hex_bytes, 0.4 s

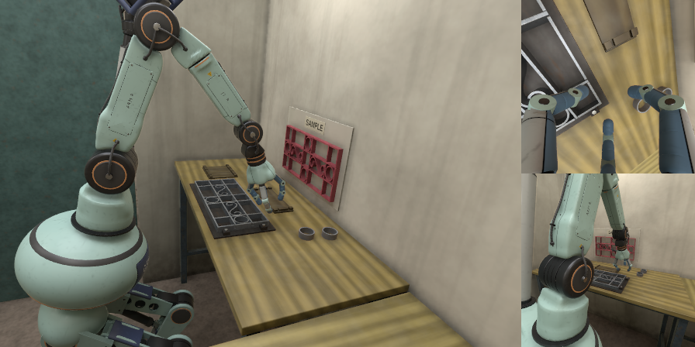R 62 427 906, 34 94 10, 80 -23 -55, 65, tips 0 -40 147, 35 21 146, -35 20 146. Base. Camera 507, 3 34 94, 100 -8 0

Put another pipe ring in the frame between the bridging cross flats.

827C07986A245A77EB8AC800800800800800800800800800800800800
